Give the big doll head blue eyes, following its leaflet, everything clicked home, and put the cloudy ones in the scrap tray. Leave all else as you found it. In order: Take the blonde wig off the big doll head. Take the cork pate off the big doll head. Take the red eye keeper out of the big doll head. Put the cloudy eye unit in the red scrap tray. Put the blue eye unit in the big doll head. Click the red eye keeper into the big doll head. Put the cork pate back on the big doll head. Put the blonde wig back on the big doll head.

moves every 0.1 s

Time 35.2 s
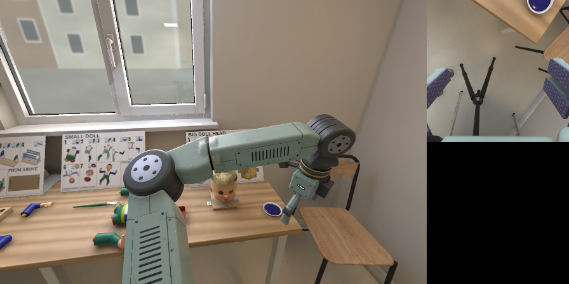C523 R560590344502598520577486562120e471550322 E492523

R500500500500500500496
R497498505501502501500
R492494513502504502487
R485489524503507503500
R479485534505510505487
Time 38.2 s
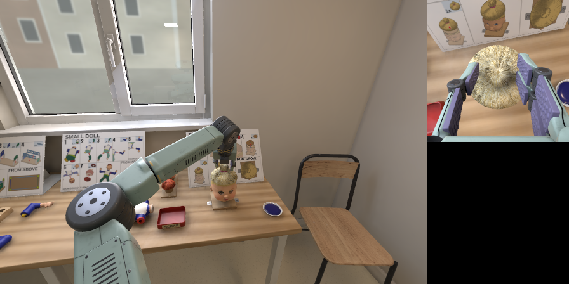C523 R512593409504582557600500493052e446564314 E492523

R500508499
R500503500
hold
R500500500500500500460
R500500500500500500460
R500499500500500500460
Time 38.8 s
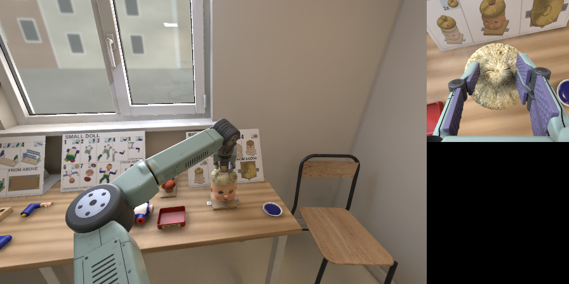C523 R512594409504582557600500493047e446565314 E492523

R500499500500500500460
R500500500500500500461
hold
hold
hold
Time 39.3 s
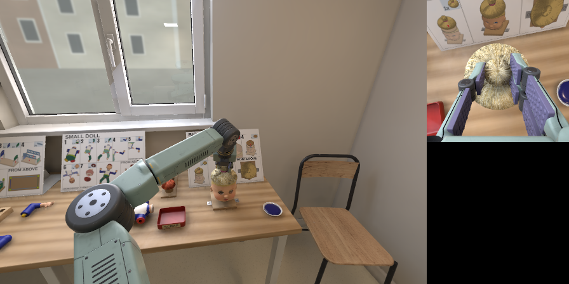C523 R512594409504582557600500493032e446565314 E492523

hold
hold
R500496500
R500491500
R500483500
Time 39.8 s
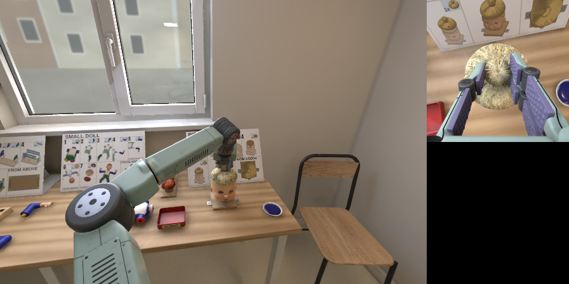C523 R512593409504582557600500493032e446564314 E492523

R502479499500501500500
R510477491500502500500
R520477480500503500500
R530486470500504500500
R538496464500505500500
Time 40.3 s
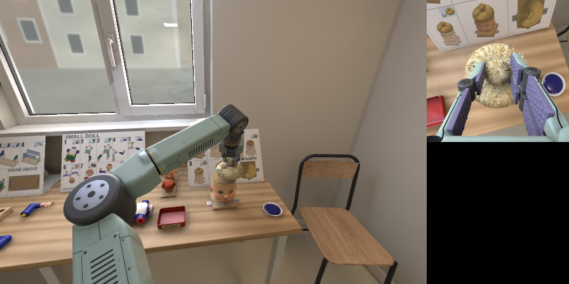C523 R519582402506582557599500489033e448559313 E492523

R541503461500506500500e505499503
R539508463500506500500
R531521470499504500500
R521535480499503500500
R511547490
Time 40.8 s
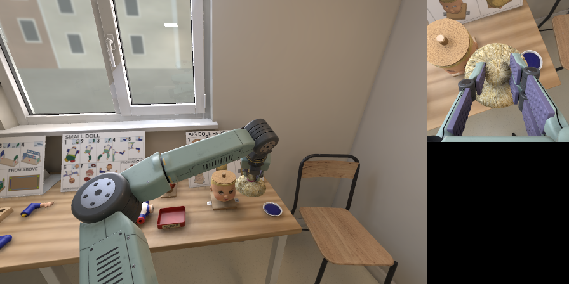C523 R537590385511582556598501481032e450560315 E492523

R504553496
R500556499
R500555500
R500551500
R500543499
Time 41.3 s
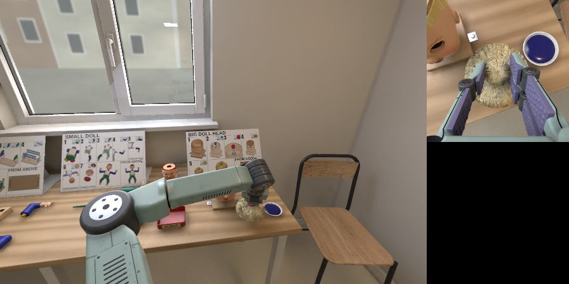C523 R538618384511582556598500480032e447573317 E492523

R499532499
R500519500
R500509500
hold
hold
E502500
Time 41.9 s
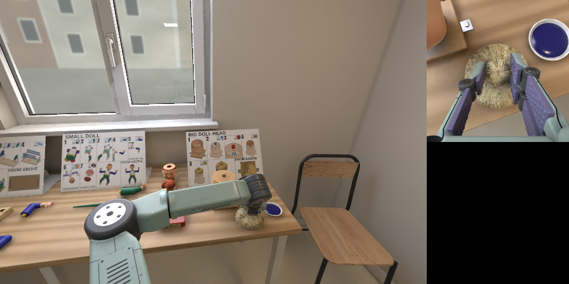C523 R538628384512582556598500480032e447578317 E492523

E519503
E548509
E578515
E595518
E591517
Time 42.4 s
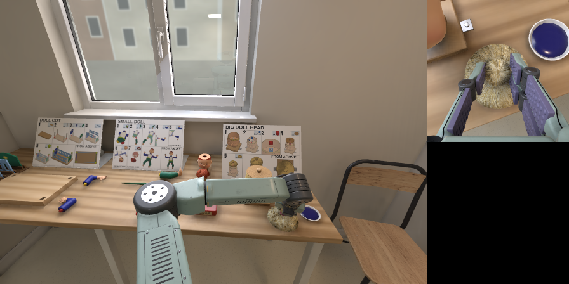C526 R578627369526582551590500455032e472577328 E507526

E566512
hold
hold
hold
hold
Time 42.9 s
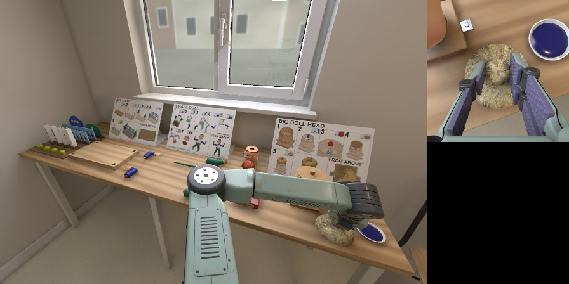C528 R609626348537582544577500436032e496576332 E520528

hold
hold
R500500500500500500500
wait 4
R500500500500500500520
hold
hold
hold
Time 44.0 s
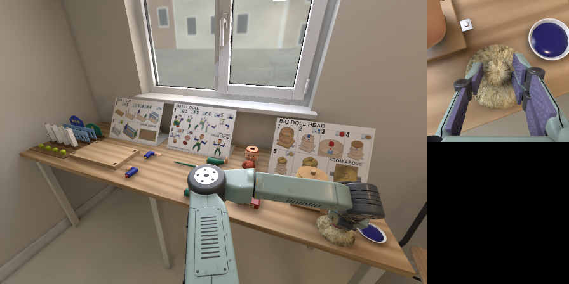C528 R609626347537582544577500436044e496576332 E520528

hold
hold
R500495500
R500487500
R499474501
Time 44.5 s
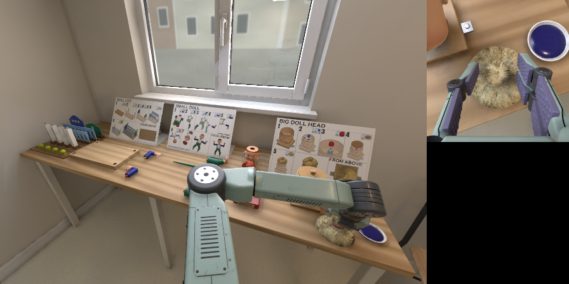C528 R609623347537582544577500436052e496575332 E520528

R499462502
R499452504
R498449507499499501500
R496450514498497502495
R494454523496495503500
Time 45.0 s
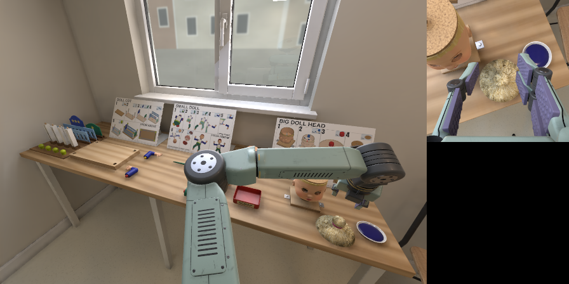C528 R607599351535583543578500438051e497563330 E520528

R491466533494494504490
R487481544493492505500
R485493550493491505491
R485499552492491505500
R487507544493492505494
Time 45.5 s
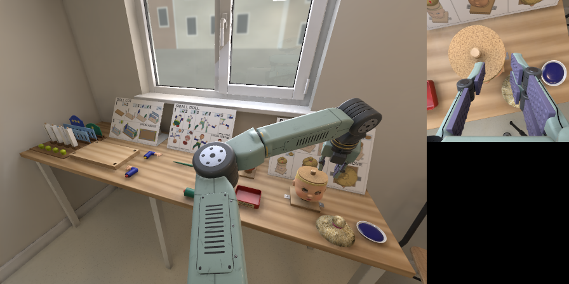C528 R602589371523590537585499448035e503558329 E520528

R490519533495493504500
R494524521498496502500
R498522509
R499514502
hold
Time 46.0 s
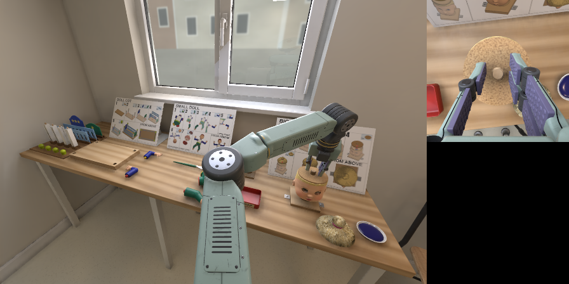C528 R598598383516593532589500455032e506562330 E520528

R500502500
hold
hold
R500500500500500500468
hold
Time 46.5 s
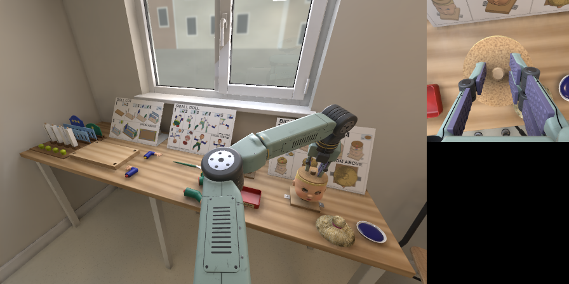C528 R598599383516593532589500455032e506562330 E520528

hold
hold
hold
hold
hold
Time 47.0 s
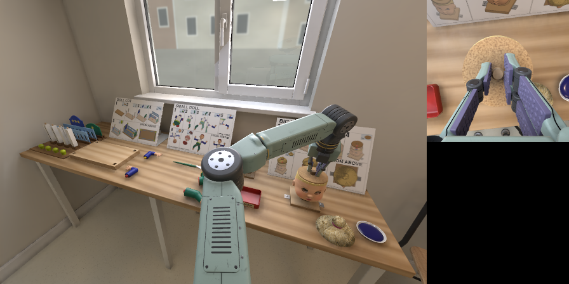C528 R598599383517593532589500455017e506563330 E520528

hold
hold
hold
R500497500
R500491500
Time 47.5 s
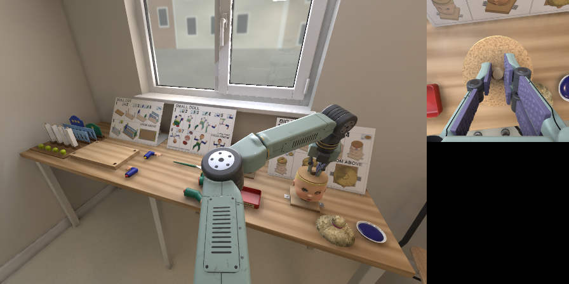C528 R598599383516593532589500455016e506562330 E520528

R495483503
R487479508
R476484517500499500500
R466492526
R458500531
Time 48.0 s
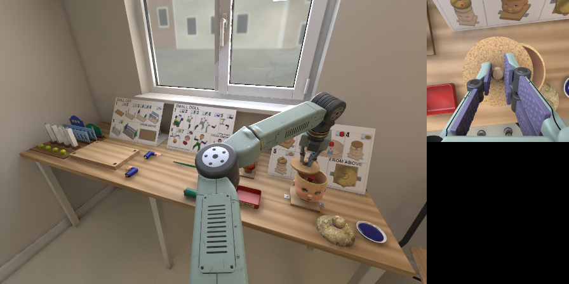C528 R589591390516593532589500455016e502559330 E520528

R456504532500499500500
R460511528
R465520525
R475532518e483522502
R488544509
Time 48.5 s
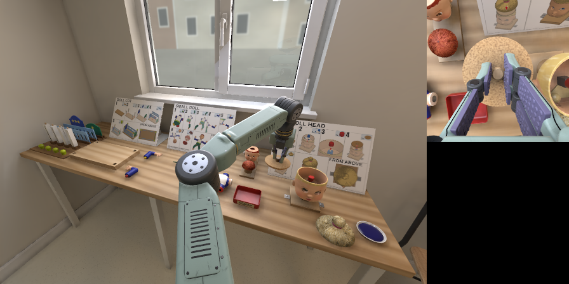C528 R569600404516593532590500456016e491566330 E520528

R498551502
R501553500
R501551499
R500545499
R500534500
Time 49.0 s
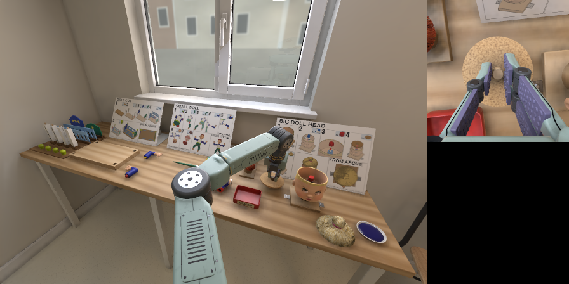C528 R569626405516593532590500456016e487579331 E520528

R500523499
R500513499
hold
R500501500
hold
hold
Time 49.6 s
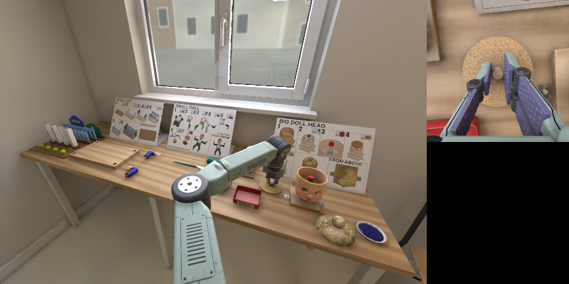C528 R568633404516593532590500456016e487582331 E520528

R500500500500500500515
hold
hold
hold
hold
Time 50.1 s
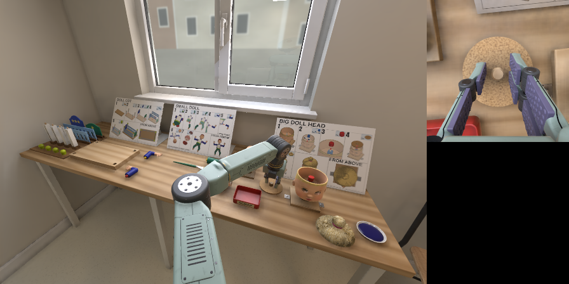C528 R568633404516593532590500456032e487582331 E520528

hold
R500494500
R500485500
R501471500
R501459499
R503450498
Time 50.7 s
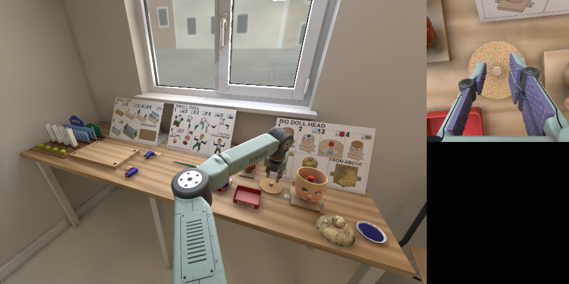C528 R569622404516593532590500456032e487577331 E520528

R506446496501500500500
R511448492
R518453487502500499500
R528464479503500498500
R537480472505501498500
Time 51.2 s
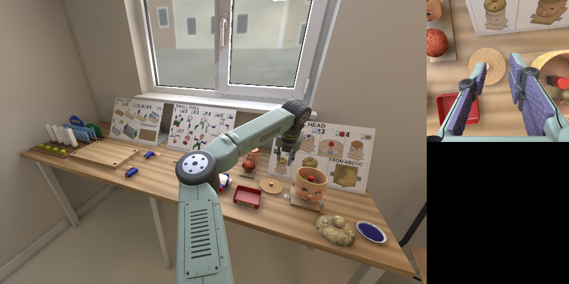C528 R576597398517592535590500456032e492564330 E520528

R543494468505501498503
R544500468505501497500
R537509472504500497500e514505503
R526522480503500498500
R514530489502501499500
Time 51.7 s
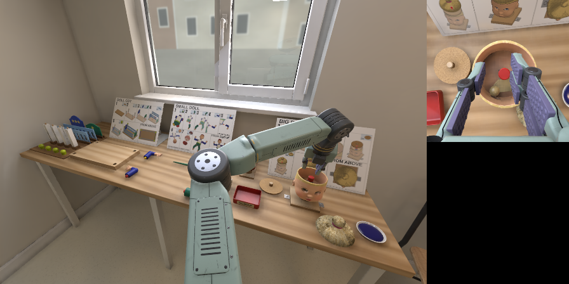C528 R596599384521588543590500455035e499564331 E520528

R505526496
R501515500
hold
hold
hold
R499500499
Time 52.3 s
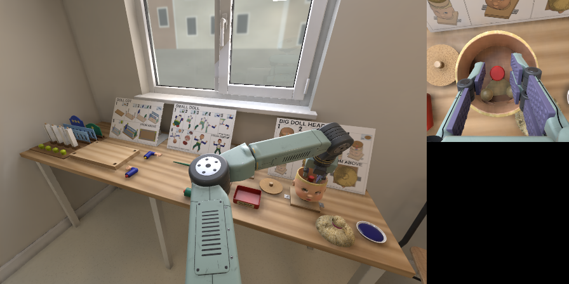C528 R598606383522587543589500455035e499567331 E520528

R499500499500500500465
hold
hold
hold
hold
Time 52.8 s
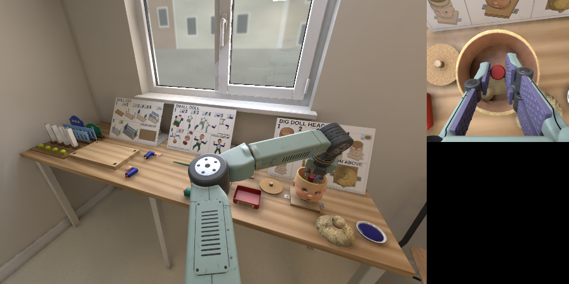C528 R597606382522587543589500455021e498567331 E520528

hold
hold
hold
hold
hold
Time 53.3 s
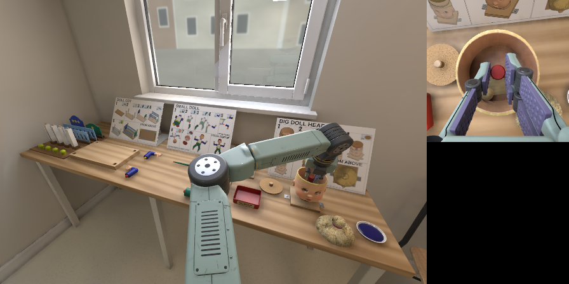C528 R597606382522587543589500455020e498567331 E520528

R500499500
R500494500
R500487500
R499476499
R496469496
R482474486500501500500
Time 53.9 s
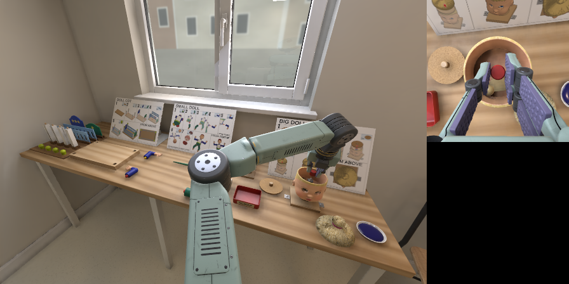C528 R597597382522587543589500455020e498563330 E520528

R467486476500502500500
R460498470499503500500
R459507469499503500500
R461518471499502501500
R466528474499502501500
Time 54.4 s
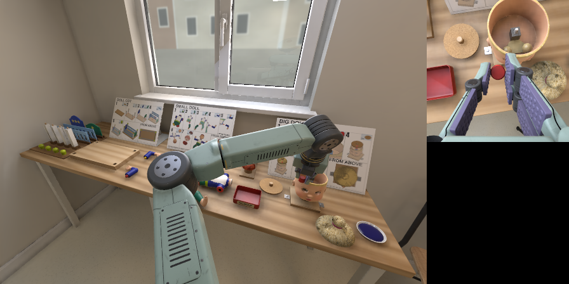C528 R578597367524587543587500451020e476563325 E520528

R478540483
R490549492499501500500e486530499
R497554497e492530501
R500554499e495527501
R500546499e499522501
